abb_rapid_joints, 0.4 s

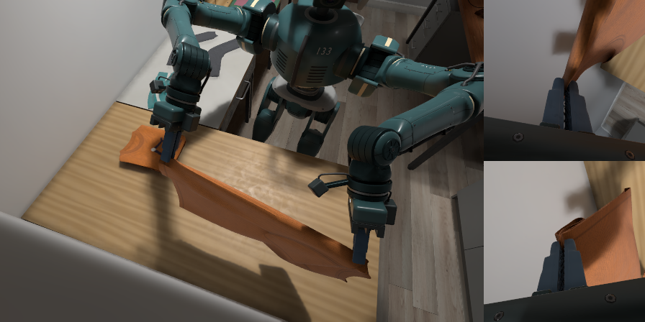R joints 120 21 -103 71 -94 69 -40, 657 -105 1202, 67 3 -74, -74 -4 -67, 3. L joints 132 36 -124 78 -98 73 -42, 638 336 1198, 59 38 -71, -75 -4 -65, 4. Torso joints 386. Base. Camera 816 183 1673, -43 -25 -87, -52 86 1
T_ROB_R: MoveAbsJ [120.2,21.1,-102.8,71.0,-94.1,68.8,-40.4], vmax, fine, tool0;
T_ROB_R: g_MoveTo 3.3;
T_ROB_L: MoveAbsJ [132.0,36.2,-124.3,77.5,-98.5,73.5,-41.6], vmax, fine, tool0;
T_ROB_L: g_MoveTo 3.7;
Set_torso [385.7];
Set_base [0.0,0.0,0.0];

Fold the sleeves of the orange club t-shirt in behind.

T_ROB_R: MoveAbsJ [116.5,19.0,-101.9,63.3,-95.7,61.9,-48.0], vmax, fine, tool0;
T_ROB_R: g_MoveTo 0.0;
T_ROB_L: MoveAbsJ [131.3,35.0,-125.4,77.9,-102.7,72.6,-34.1], vmax, fine, tool0;
T_ROB_L: g_MoveTo 3.4;
Set_base [-0.1,0.0,0.0];
